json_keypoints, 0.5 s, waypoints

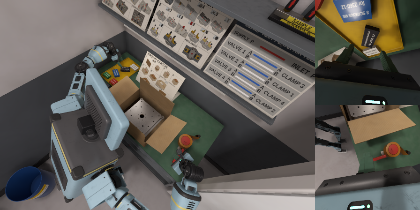R 439 -321 1136, 12 54 -84, 97 13 22, 0. L 579 644 967, 37 -22 -90, 54 84 1, 74. Base. Camera 172 -348 2038, 36 35 -87, 82 -56 11
{"right": {"points": [424.6, -385.7, 1236.7, 429.0, -322.6, 1134.3, 448.4, -320.0, 1138.6]}, "left": {"points": [534.8, 670.1, 1075.9, 604.0, 683.2, 967.9, 553.3, 604.1, 966.7]}, "base": [0.0, 0.0, 0.000]}

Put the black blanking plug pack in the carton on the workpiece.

{"right": {"points": [425.3, -385.5, 1237.8, 429.7, -322.4, 1135.3, 449.0, -319.9, 1139.7]}, "left": {"points": [536.3, 678.9, 1055.2, 605.0, 691.7, 947.0, 554.3, 612.5, 946.2]}, "base": [0.0, -0.1, 0.000]}
